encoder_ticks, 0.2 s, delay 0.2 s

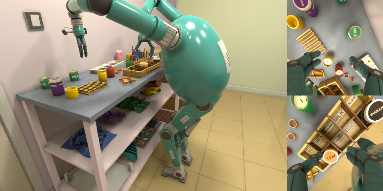R joints 153 38 -96 122 -58 64 62, 289 36 963, 0 -1 -100, -74 -67 0, 60, tips 0 -39 145, 12 38 146, -12 38 147. L joints 143 87 -111 90 -66 89 -9, 518 369 1016, -1 0 -100, 81 -59 -1, 73, tips 0 46 145, 12 -45 146, -12 -45 146. Torso joints 399. Base. Camera -236 1030 1167, 44 -80 -41, -88 -47 -3
3786,2479,951,3440,1384,2773,2756,60,0,-39,145,12,38,146,-12,38,147,3669,3033,785,3074,1297,3065,1947,73,0,46,145,12,-45,146,-12,-45,146,399,0,0,2048

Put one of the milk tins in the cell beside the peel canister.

3781,2703,947,3538,1399,2851,2650,60,0,-40,145,12,38,146,-12,39,147,3550,2873,769,2837,1328,2985,1831,74,0,46,145,12,-45,146,-12,-45,146,399,0,0,2048
